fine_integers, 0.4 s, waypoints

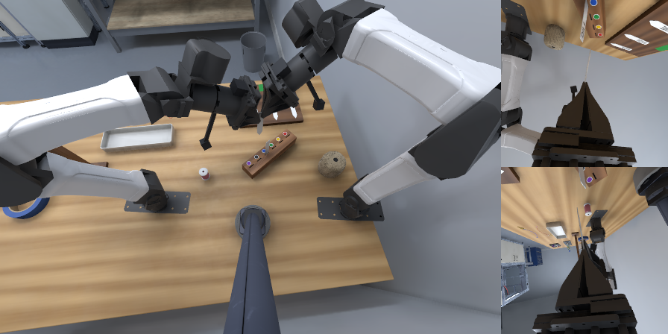R 241 -22 214, -28 73 -62, -93 -35 1, 0. L 233 0 196, 30 -80 -53, 94 35 0, 1. Camera -99 2 623, 42 2 -91, 4 -100 0
24114,-2166,21397,-20174,13983,9877,16,23284,23,19615,12596,18199,-7022,78

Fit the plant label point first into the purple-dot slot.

24147,-2159,21401,-20155,14005,9910,0,23253,-13,19638,12526,18225,-7054,4078
